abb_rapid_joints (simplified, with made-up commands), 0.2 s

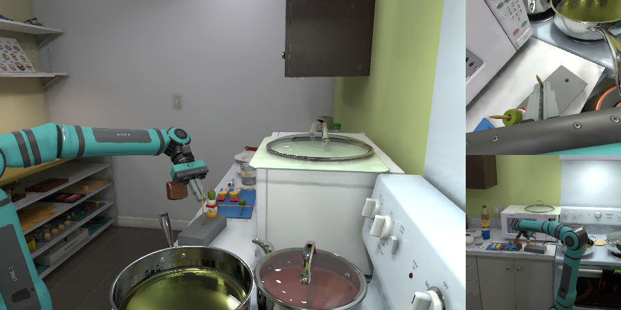R joints -44 -13 111 -48 90 -78, 493 190 126, 45 -60 -66, -80 -60 0, 3. Base. Camera 642 -783 491, -5 97 -23, 100 5 -2
MoveAbsJ [-44.3,-12.8,111.2,-48.1,89.8,-78.5], v10, fine, tool0;
g_MoveTo 3.0;
Set_base [0.0,0.0,0.0];

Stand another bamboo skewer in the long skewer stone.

MoveAbsJ [-44.2,-12.8,111.2,-48.0,89.8,-78.5], v10, fine, tool0;
g_MoveTo 42.0;
Set_base [0.1,0.2,0.0];
